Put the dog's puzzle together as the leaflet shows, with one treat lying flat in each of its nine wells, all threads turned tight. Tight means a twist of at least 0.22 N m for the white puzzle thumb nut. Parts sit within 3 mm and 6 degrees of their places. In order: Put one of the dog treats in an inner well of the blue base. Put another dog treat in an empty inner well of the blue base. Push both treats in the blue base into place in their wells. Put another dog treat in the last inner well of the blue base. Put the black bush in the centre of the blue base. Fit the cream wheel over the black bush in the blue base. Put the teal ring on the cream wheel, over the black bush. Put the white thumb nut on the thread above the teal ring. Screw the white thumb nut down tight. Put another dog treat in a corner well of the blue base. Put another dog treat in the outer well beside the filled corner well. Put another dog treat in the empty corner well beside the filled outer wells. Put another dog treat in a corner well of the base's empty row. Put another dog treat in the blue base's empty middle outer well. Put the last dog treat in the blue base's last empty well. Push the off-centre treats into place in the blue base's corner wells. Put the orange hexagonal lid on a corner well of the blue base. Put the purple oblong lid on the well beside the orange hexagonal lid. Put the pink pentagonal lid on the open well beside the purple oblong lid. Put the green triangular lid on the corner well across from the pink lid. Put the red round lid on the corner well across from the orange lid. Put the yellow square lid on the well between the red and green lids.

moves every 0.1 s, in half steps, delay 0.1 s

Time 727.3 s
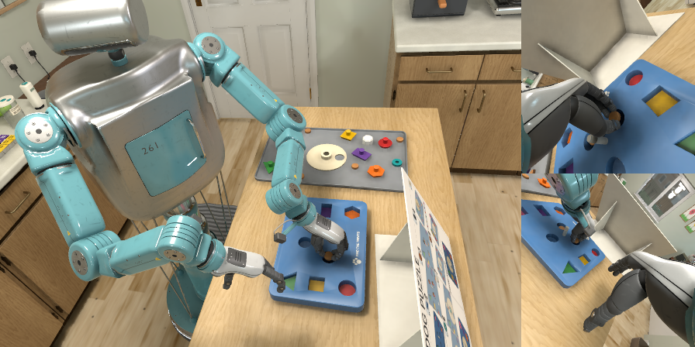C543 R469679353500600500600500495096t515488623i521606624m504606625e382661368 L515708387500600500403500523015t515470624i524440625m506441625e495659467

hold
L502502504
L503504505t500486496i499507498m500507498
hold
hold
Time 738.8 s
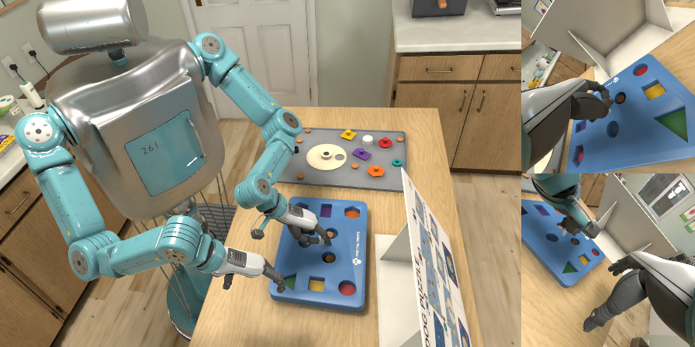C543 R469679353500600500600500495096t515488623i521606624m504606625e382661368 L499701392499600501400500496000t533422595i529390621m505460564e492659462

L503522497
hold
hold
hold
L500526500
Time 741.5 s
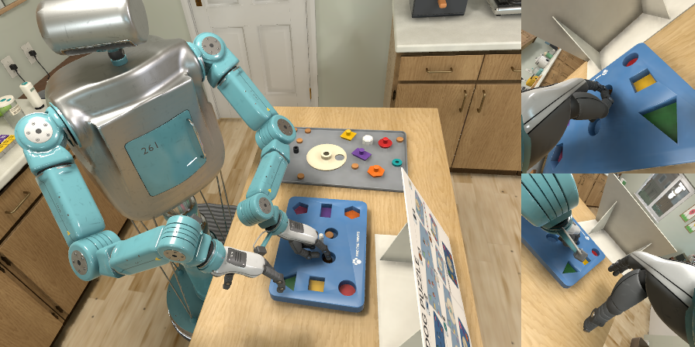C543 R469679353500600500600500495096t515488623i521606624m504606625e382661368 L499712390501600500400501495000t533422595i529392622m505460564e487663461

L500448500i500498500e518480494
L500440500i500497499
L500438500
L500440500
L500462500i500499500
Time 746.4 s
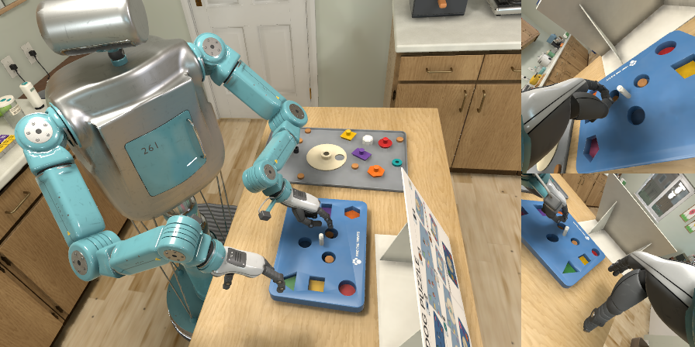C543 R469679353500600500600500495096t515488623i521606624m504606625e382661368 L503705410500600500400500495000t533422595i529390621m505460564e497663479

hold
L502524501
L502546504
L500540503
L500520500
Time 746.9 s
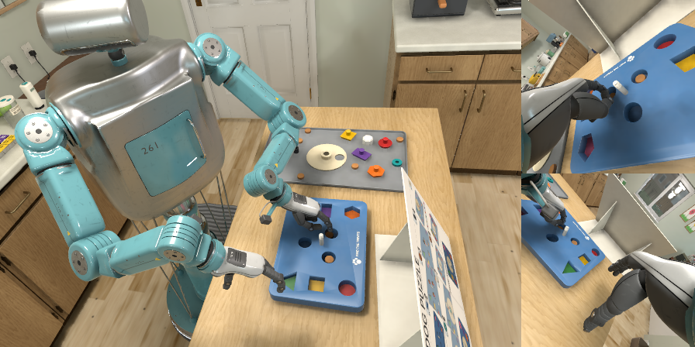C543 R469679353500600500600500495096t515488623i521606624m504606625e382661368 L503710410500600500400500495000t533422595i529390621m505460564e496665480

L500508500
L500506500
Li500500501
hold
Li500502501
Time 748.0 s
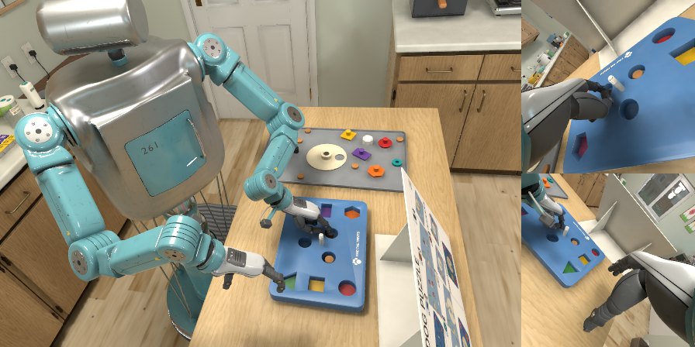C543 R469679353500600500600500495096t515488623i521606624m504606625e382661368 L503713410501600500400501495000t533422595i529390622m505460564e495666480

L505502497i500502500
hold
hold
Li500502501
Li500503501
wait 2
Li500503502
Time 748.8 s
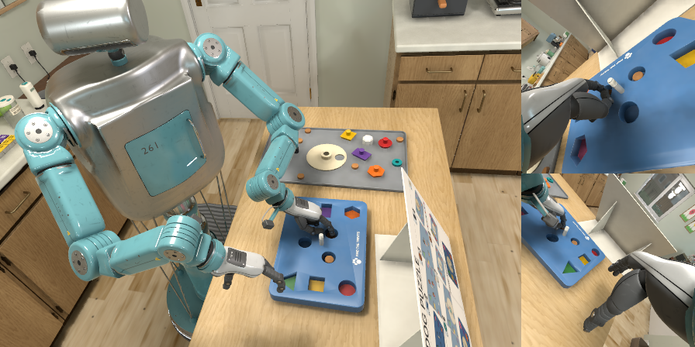C543 R469679353500600500600500495096t515488623i521606624m504606625e382661368 L504713409501600500400501495000t533422595i529390621m505460564e495665480

L500500500i500503502
hold
L500500500i501502501
L500498500
L500496500
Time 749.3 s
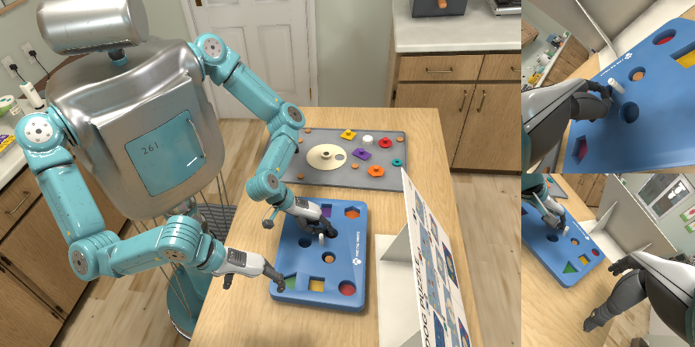C543 R469679353500600500600500495096t515488623i521606624m504606625e382661368 L504712409501600500400501495000t533422595i529391622m505460564e495665480

L500490500i500501500
L500474500
L500454500i499498499e515482494
L500428500e526468487
L500412497e556424476
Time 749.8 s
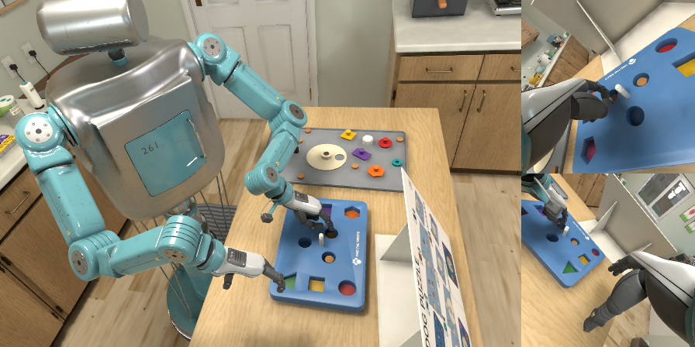C543 R469679353500600500600500495096t515488623i521606624m504606625e382661368 L504705410500600500400500495000t533422595i529391622m505460564e497664479

L500434500e553420479
L503472503e528456491
hold
hold
hold
L498524499
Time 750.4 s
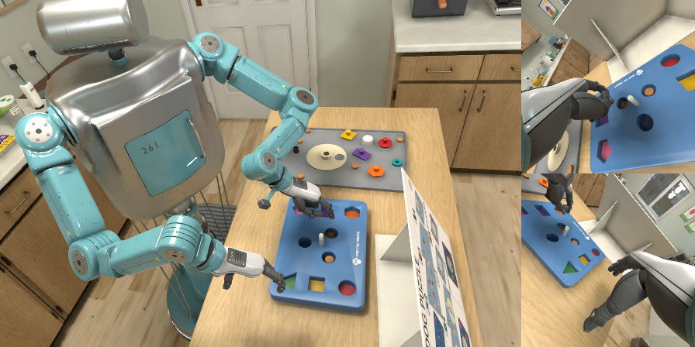C543 R469679353500600500600500495096t515488623i521606624m504606625e382661368 L504694410500600500400500495000t533422595i528390622m505460564e505651476

L496550499
L496562499
L496560499
L497554500
L500546500
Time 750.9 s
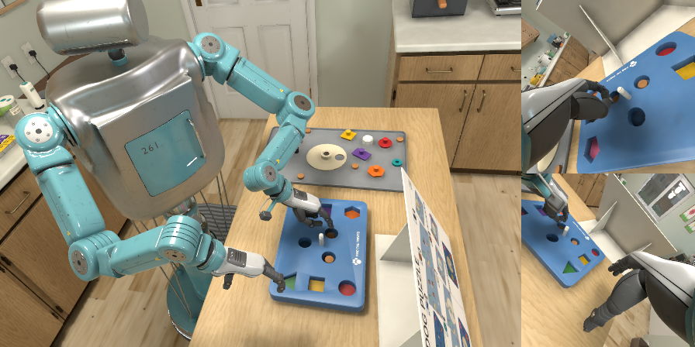C543 R469679353500600500600500495096t515488623i521606624m504606625e382661368 L503705409500600500400500495000t533422595i528390622m505460564e502656477

L500532500e497504500
L500516500
L500506500
hold
L502504501
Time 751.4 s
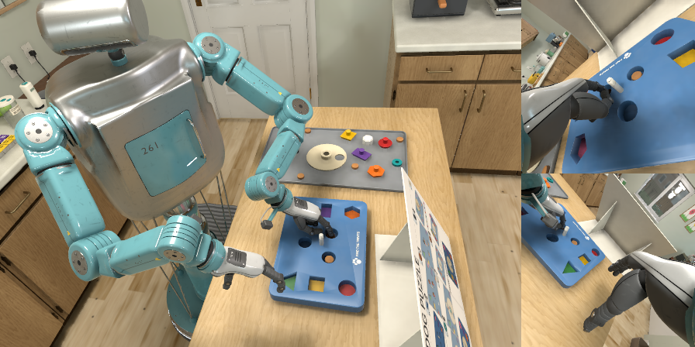C543 R469679353500600500600500495096t515488623i521606624m504606625e382661368 L503713409500600500400500495000t533422595i528390621m505460564e501658477

Li501501500
L503502503
L503502503
L503502503
hold
hold
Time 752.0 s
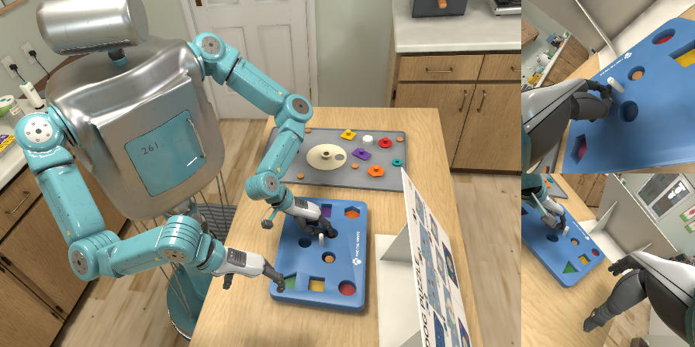C543 R469679353500600500600500495096t515488623i521606624m504606625e382661368 L503713410501600500400501495000t533422595i529390621m505460564e501657477

Li499500501
hold
L502500501
Li499500500
L502500501i499501500
hold
L500496500i500500499
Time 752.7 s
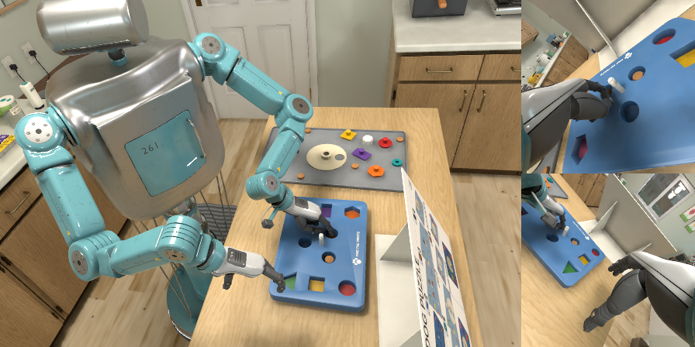C543 R469679353500600500600500495096t515488623i521606624m504606625e382661368 L504712410501600500400501495000t533422595i529390622m505460564e502657477

L500490500i500501500
L500472500
L500452500
L500424500
L500408500
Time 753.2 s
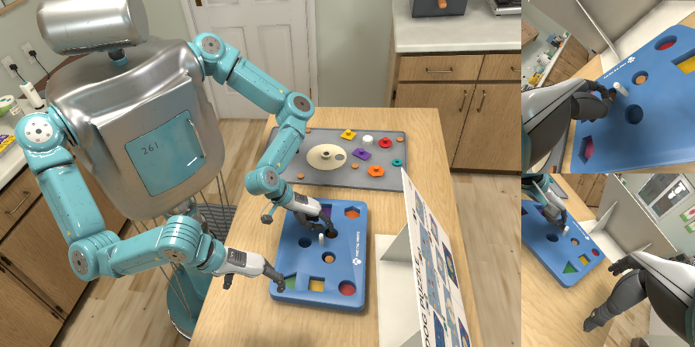C543 R469679353500600500600500495096t515488623i521606624m504606625e382661368 L503707410500600500400500495000t533422595i529391621m505460564e503656477

L500436500i500499500
hold
L500498500
hold
hold
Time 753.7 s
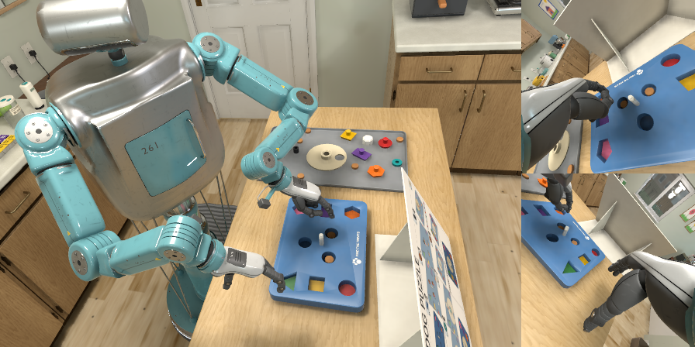C543 R469679353500600500600500495096t515488623i521606624m504606625e382661368 L504694410500600500400500495000t533422595i529390621m505460564e505652476

Lt500502502i500501500
Lt498515515i499502501m500502511
Lt493547530i497503502m500490540
Lt489570529i496504503m500459558
Lt487573515i496503502m501435548
Lt488544502m501443523
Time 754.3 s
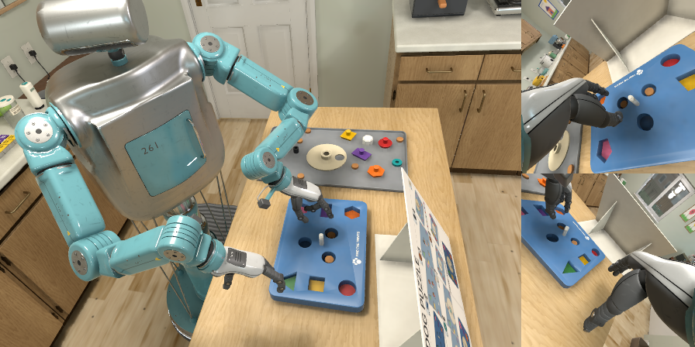C543 R469679353500600500600500495096t515488623i521606624m504606625e382661368 L504694410500600500400500495041t526473627i525392624m505441615e505652476

Lt492526495
Lt495512497m501488499
hold
hold
hold
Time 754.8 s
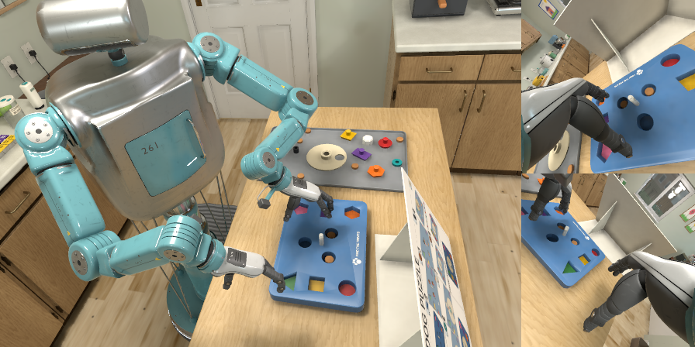C543 R469679353500600500600500495096t515488623i521606624m504606625e382661368 L504694410500600500400500495096t515511623i524396625m507394626e505652476

L503484505t500495501i500505500m500505499e518472500
L510470516t500489502i500511501m500511500e532450505
L524472537500498500500t500484501i500510500m500512500e537446530
L532484562502496501500t500487500m500513500e538450554
L537496582502492501500t500490500i500506499m500512500e536458573
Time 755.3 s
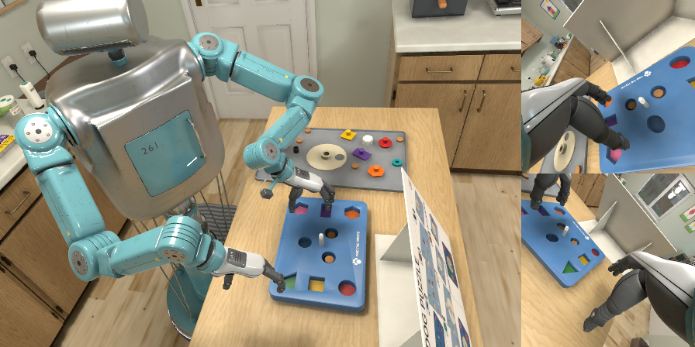C543 R469679353500600500600500495096t515488623i521606624m504606625e382661368 L507689415500600500400500494078t515499625i523408626m507405625e510644479

L534506592500490500500t500490500i500510500m500512500e526474585
L524512597500486500500t500487500i500511500m500512500e512488590
L514516599502482501500i500511500m500512500e505492586
L506522600502478501500t500490500i500511500m500511500
L496526600500476500500t500493500i500510500m500505500
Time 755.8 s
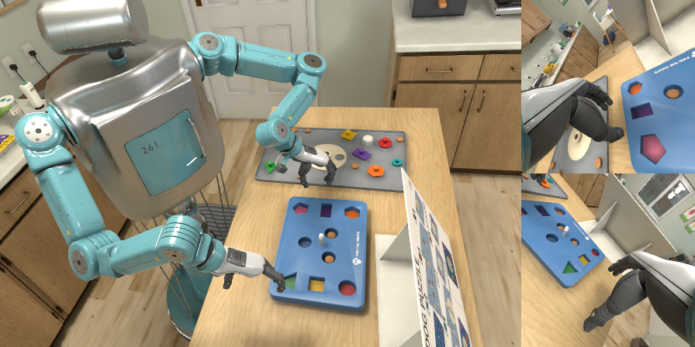C543 R469679353500600500600500495096t515488623i521606624m504606625e382661368 L513692441500600500402500482046t515483625i523421626m507424625e516638501

L486528597500472500500t500498500i500506500m500504500
L475530594503470500500i500501500m500501500
L468534587503470500500t500497499i500503499m500504499
L467536579502470501500t500498500i500501500m500501500
L471540561500476500500t500496500i500503500m500502500e490506525
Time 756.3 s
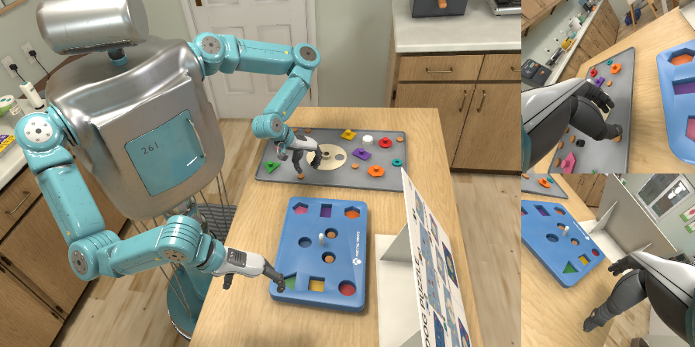C543 R469679353500600500600500495096t515488623i521606624m504606625e382661368 L507700465500600500410500457033t515478624i523429625m507430625e513638518

L477542541500482500500t501493498i500504499m500503499
L486528520t500499500i501500500m500499500
Lt500502500
Lm500498501
Li500499500
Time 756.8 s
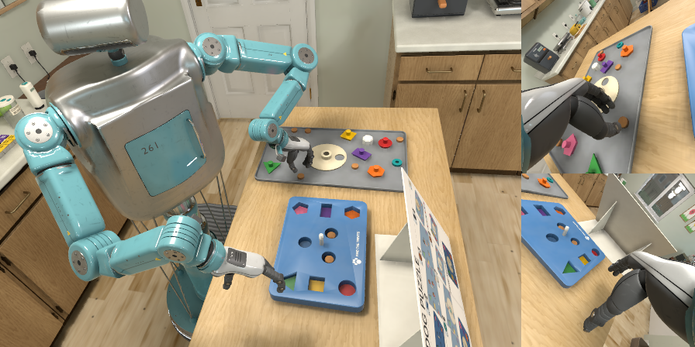C543 R469679353500600500600500495096t515488623i521606624m504606625e382661368 L503706473500600500415500448030t515475624i524430625m507430625e511640522

hold
L500508500500504500500
L498522499501512498500
L497534497501518498500
L497536497501522498500
L498530499501518498500
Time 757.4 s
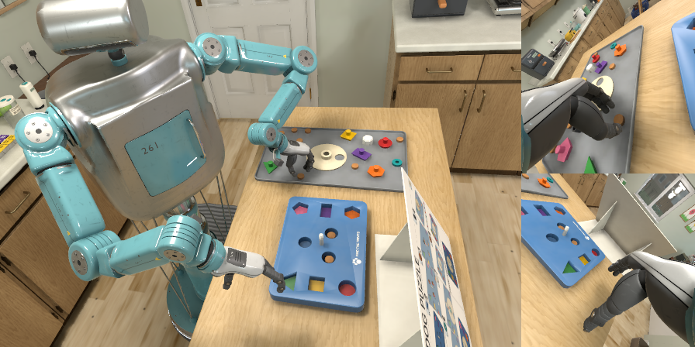C543 R469679353500600500600500495096t515488623i521606624m504606625e382661368 L503712472501600500410501456032t515477624i524430625m507430625e510641522

L500522500
L500512500
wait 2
Lt500498500i500503500m500503500
Lt500496500i500505500m500505500
Lm500505500
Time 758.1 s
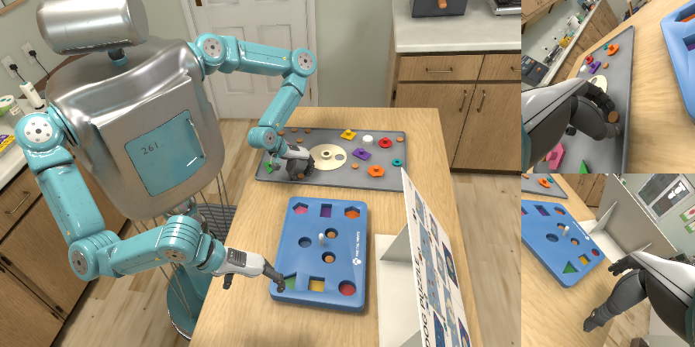C543 R469679353500600500600500495096t515488623i521606624m504606625e382661368 L503715472501600501408502461031t515476624i524430625m507430625e510643522

Lt500496500i500505500m500505500
Lt500496500i500505500m500505500
L502504501t500496500i500505500m500505500
Lt500495500i500505500m500505500
Lt500495500i500505500m500505500
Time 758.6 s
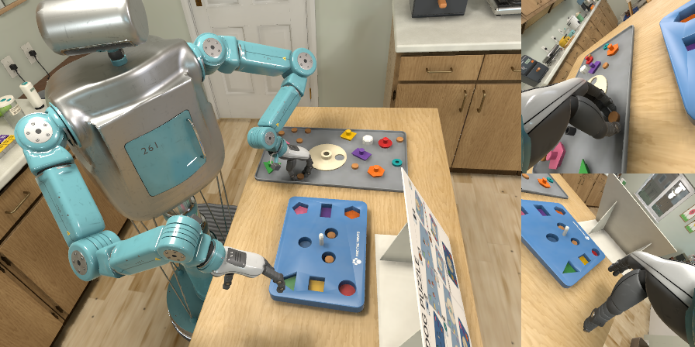C543 R469679353500600500600500495096t515488623i521606624m504606625e382661368 L503715472501600500408501461020t515474624i524438625m507438625e510643522

Lt500499500i500505500m500506500
Lt501495499i499501499m500502499
Lt501490498i499503499m499503498
Lt502484496i499504498m499504497
L502502501i499505498
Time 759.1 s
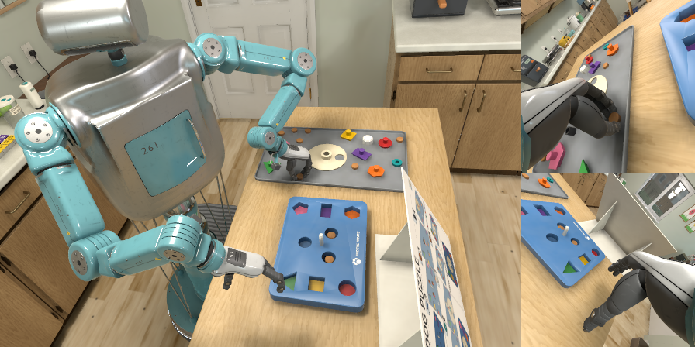C543 R469679353500600500600500495096t515488623i521606624m504606625e382661368 L503715472501600500408501461017t515473625i524441625m506442625e510643522

L503488500t501484496i499507498m500506497
L505474494
L513464472500498500500t501486496m500507497
L523464446500496500500
L530466419500494500500e515506435
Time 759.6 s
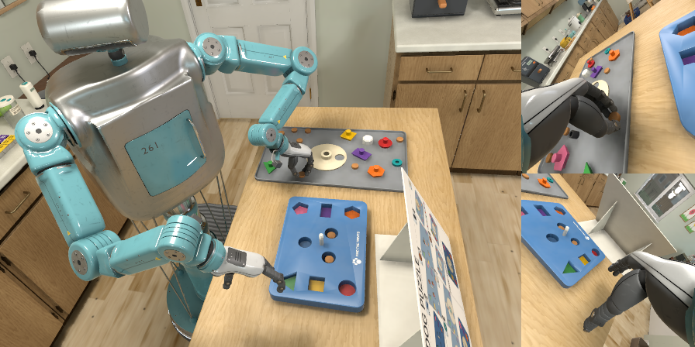C543 R469679353500600500600500495096t515488623i521606624m504606625e382661368 L505710468501600500408501460015t515471624i525441626m506441625e510642521

L531472402500494500500
L526476392500494500500
L516482389500494500500e502512396
L505486386498494499500e501498388
L498488385498494499500e493492386
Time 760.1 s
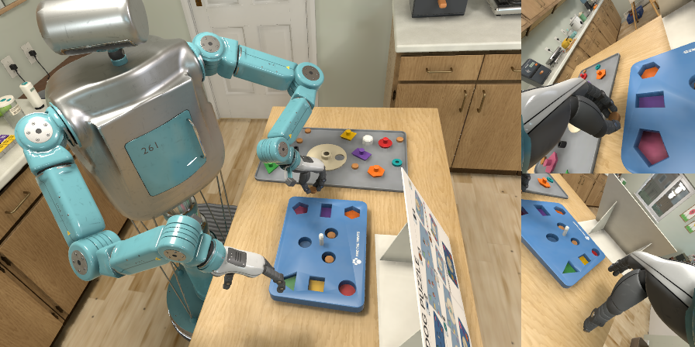C543 R469679353500600500600500495096t515488623i521606624m504606625e382661368 L511703441501600501411501455015t515471624i525441626m506441625e513645499

L487492386499492502500e481492387
L474496389499492502500e470496388
L465502394500494500500e462492392
L459506402498494499500e458478396
L462514417e458478412
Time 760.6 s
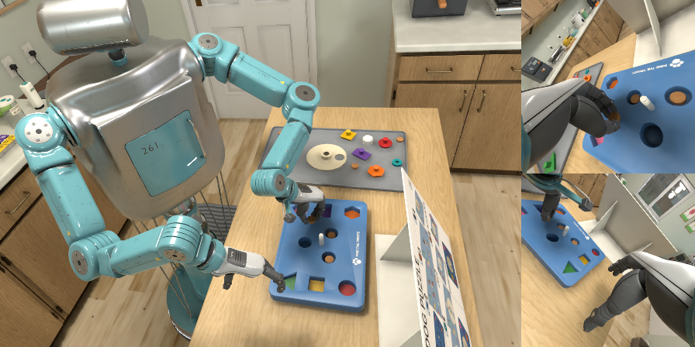C543 R469679353500600500600500495096t515488623i521606624m504606625e382661368 L505702412500600501414501449015t515471624i525441626m506441625e507643469

L470522439497496500500e459494436
L481526466499498502500
L493526489
L498518499
hold
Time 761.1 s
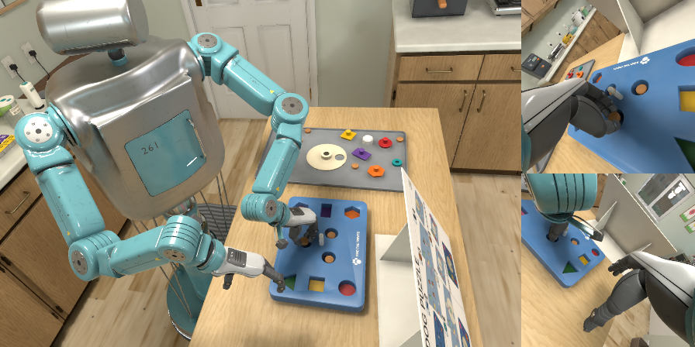C543 R469679353500600500600500495096t515488623i521606624m504606625e382661368 L500708401500600500415500447015t515471624i525441626m506441625e498642454

hold
hold
L502502501
L502502504
hold
hold
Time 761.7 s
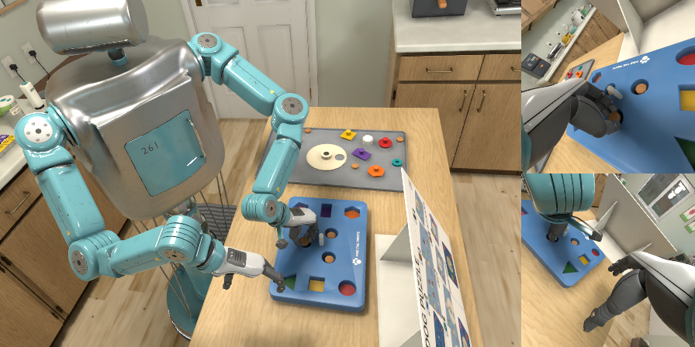C543 R469679353500600500600500495096t515488623i521606624m504606625e382661368 L500708401500600500415500447015t515471624i525441626m506441625e498642454

hold
Lt500493499i499504499m500503499
Lt499500500i500501500m500501500
Lt500501500i500499500m500499500
Lt500502500i500498500m500498500
Lt500502500i500497500m500498500
Lt500503500i500497500m500497500
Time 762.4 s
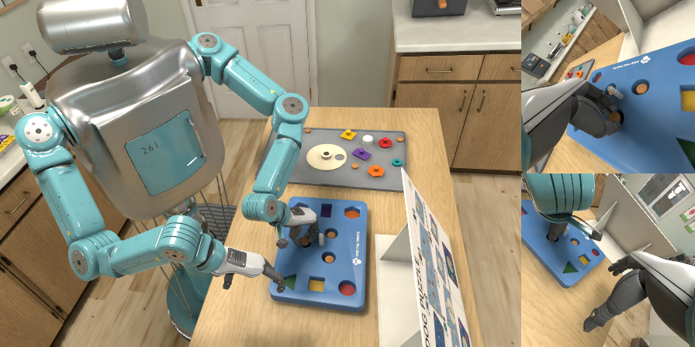C543 R469679353500600500600500495096t515488623i521606624m504606625e382661368 L500708401500600500415500447018t515473625i525440626m507439626e498642455

Lt500508499i500488499m500490499
Lt500509499i500487499m500489499
Lt500508500i499488499m500492500
Lt500505500m500498500
L500484500t500499500i499499500
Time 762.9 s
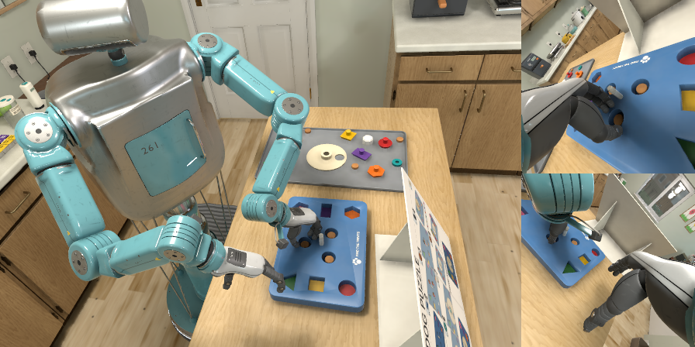C543 R469679353500600500600500495096t515488623i521606624m504606625e382661368 L500709401500600500415500447038t515481624i524426625m507429625e498642454

L500456500t500494500m500501500
L501432498t501488499i500504500m500503499e521452496
L501426498t500499501i500500501m500500501e522432492
L501440498500524500500t500502501i500500501m500499501e528422500
L500472500500568500500t500498500i500501500m500501500e536432522
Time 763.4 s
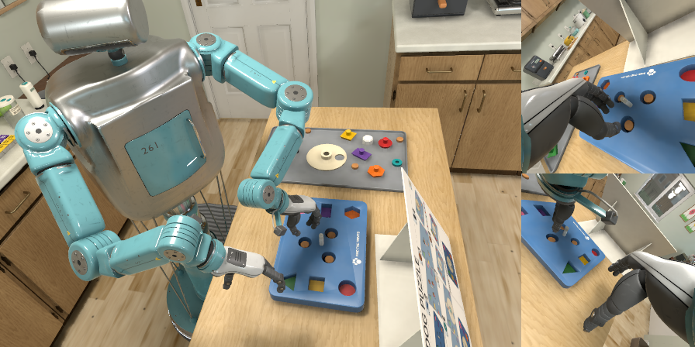C543 R469679353500600500600500495096t515488623i521606624m504606625e382661368 L500695401500600500414500449032t515475624i524427625m507430625e502634454

L500494503502598501500t500501500i500503500m500499500e545450549
L500500503502610501500t500499500
L499500502502586501500t500502500m500499500
L500500500500542500500
hold
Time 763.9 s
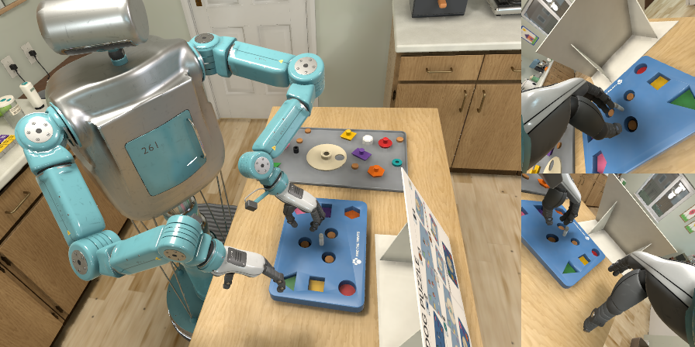C543 R469679353500600500600500495096t515488623i521606624m504606625e382661368 L500693402500600500403500524032t515477624i524429625m507429625e512621465

hold
L500500500500500500500
hold
Le502510507
Le502538517
Le498562522
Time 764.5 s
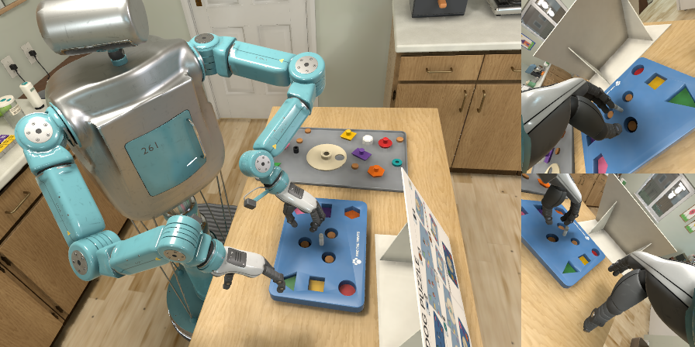C543 R469679353500600500600500495096t515488623i521606624m504606625e382661368 L500693401500600500404500526033t515477624i524429625m507430625e513622467

Le493574525
Le485576524
Le480576522
Le475574518
L498502499e469572516
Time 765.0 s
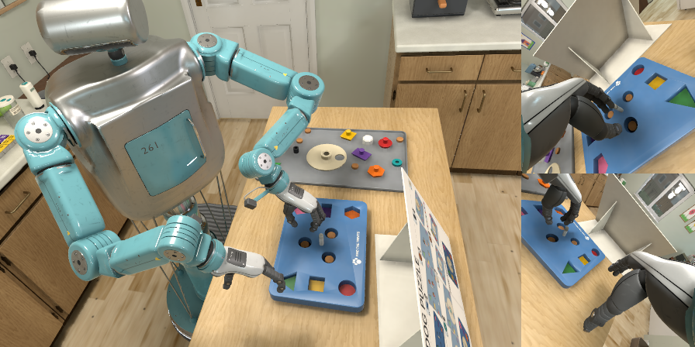C543 R469679353500600500600500495096t515488623i521606624m504606625e382661368 L500693401500600500403500526033t515477624i524429625m507430625e510640473

Le463570514
Le460568511
Le454566509
Le449564505
Le443560503
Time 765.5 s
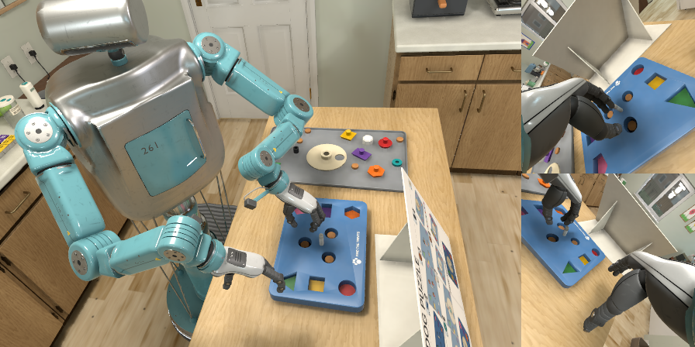C543 R469679353500600500600500495096t515488623i521606624m504606625e382661368 L500693401500600500404500526033t515477624i524429625m507430625e500658476

L500500500500500500500e439556499
L500500500e447542498
Le473520499
hold
hold
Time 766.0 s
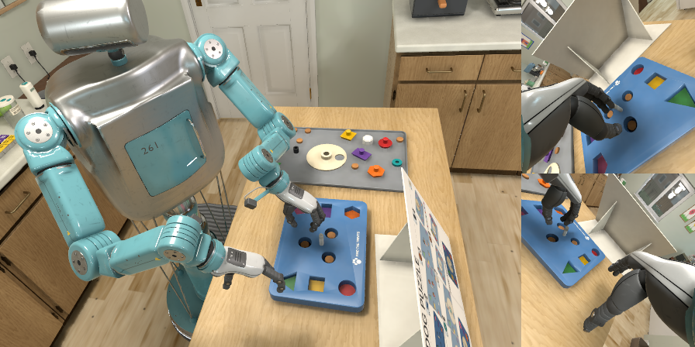C543 R469679353500600500600500495096t515488623i521606624m504606625e382661368 L500693401500600500404499526033t515477624i524429625m507430625e487670476

L504484511500502500500t500499500i500502500m500502500
L511468524500508500500t500498500i500501500m500501500
L526472550500516500500t500493499i500503499m500503499
L542486572500522500500t500499500i500501500m500501500
L553496590500526500500t500496499i500503499m500503499
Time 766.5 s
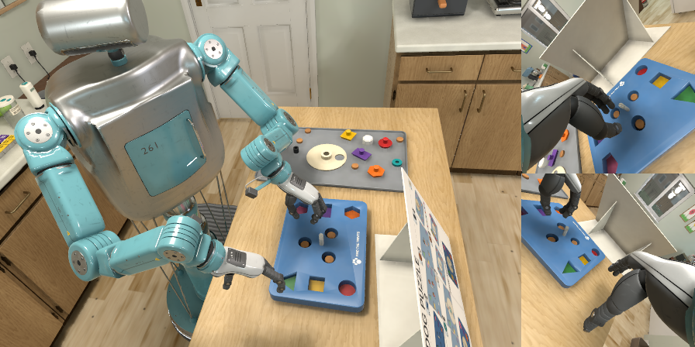C543 R469679353500600500600500495096t515488623i521606624m504606625e382661368 L503688407500600500405500532029t515475624i524431625m507431625e491669481

L558500596500528500500t500501501i500500501m500500501
L556502599500530500500t500498500i500501500m500501500e533458643
L554504601500530500500t500493499i500503500m500503500
L554508601500530500500t500501500i501500500m500499500
L550510600500530500500i500499500m500499500
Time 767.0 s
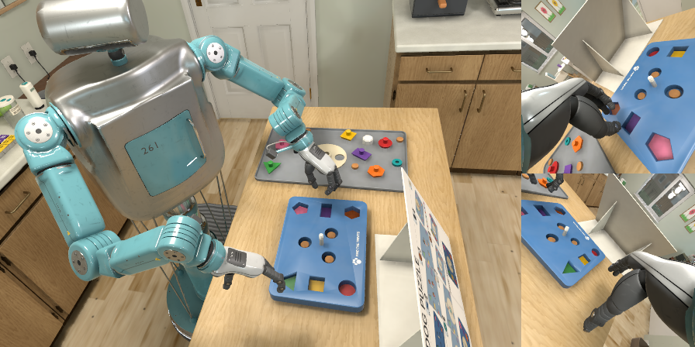C543 R469679353500600500600500495096t515488623i521606624m504606625e382661368 L517688432500600500417500555023t515471624i524433625m507433625e499661516

L539508586500524500500
L528506567500520500500
L526508560500518500500e508388560
L520508552500518503500e506396546
L513506547500516503500e483458537
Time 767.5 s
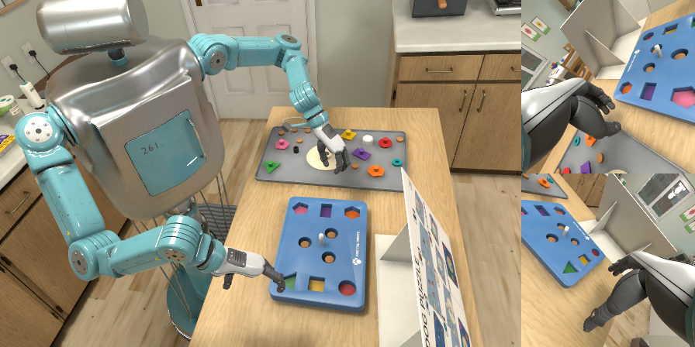C543 R469679353500600500600500495096t515488623i521606624m504606625e382661368 L527691454501600500431500573026t515474624i524432625m507432625e501635544

L509508546500514500500e460512540
L511508550500512500500
L512508549500512500500
L509510564500518500500
L504516591503526500500e424526546
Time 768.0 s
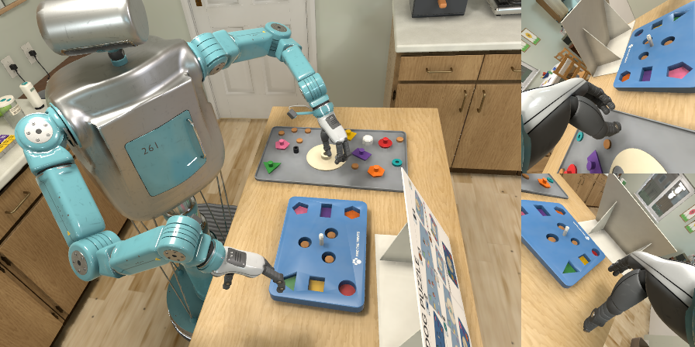C543 R469679353500600500600500495096t515488623i521606624m504606625e382662368 L530692466500600499442500581026t515474624i524432625m507432625e492632554

L493520610501532498500e402542544
L477522610501532498500e393556534
L455526600501530498500e390562518
L437526588502528501500e388558507
L421524572502524501500e389548500
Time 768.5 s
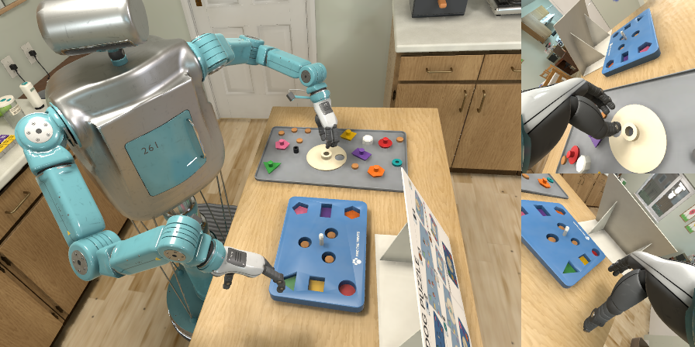C543 R469679353500600500600500495096t515488623i521606624m504606625e382662368 L526697493500600500464501593027t515474624i524432625m507432625e466644564

L409524558502520501500e390536496
L412526539502514501500e398532486
L424524521502508501500e413526481
L450518508e443520482
L477508502502502501500e476510491
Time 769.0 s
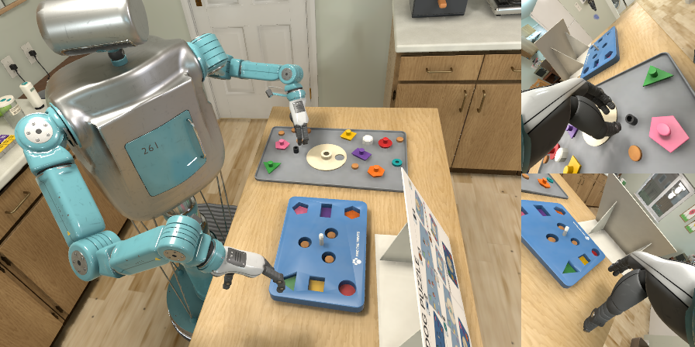C543 R469679353500600500600500495096t515488623i521606624m504606625e382661368 L504704506500600499478501598027t515474624i524432625m507432625e438654561

hold
hold
hold
L501528498t500497500i500503500m500503500
L503554497t500496500i500505500m500504500
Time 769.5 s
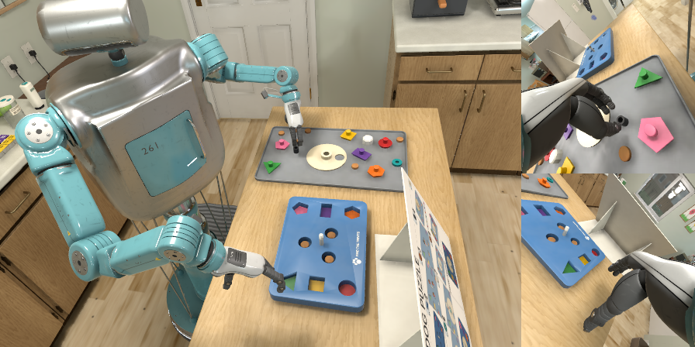C543 R469679353500600500600500495096t515488623i521606624m504606625e382662368 L501705507500600500479500598027t515474624i524432625m507432625e435655560

L503548497t500496500m500504500
L501528498t500496500i500505500m500505500
Lt500497500i500505500m500505500
Lt500497500i500505500m500505500
L500500500t500501500i500500499m500505500
